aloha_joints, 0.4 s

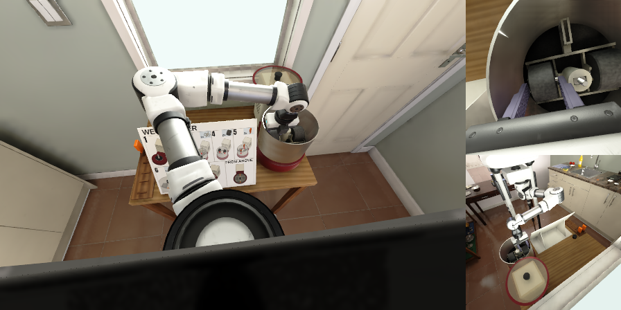R joints -27 100 95 121 98 81 -96, 645 -226 923, 25 0 -97, 1 -100 0, 52. Torso joints 655. Base. Head -6 58. Camera 238 -7 1432, 52 -6 -85, -11 -99 0
[-0.474, 1.752, 1.665, 2.113, 1.718, 1.415, -1.676, 0.47, 0.655, 0.000, 0.000, 0.000, -0.110, 1.017]

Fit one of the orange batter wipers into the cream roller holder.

[-0.479, 1.772, 1.634, 2.111, 1.684, 1.431, -1.665, 0.53, 0.655, 0.000, 0.000, 0.000, -0.110, 1.016]
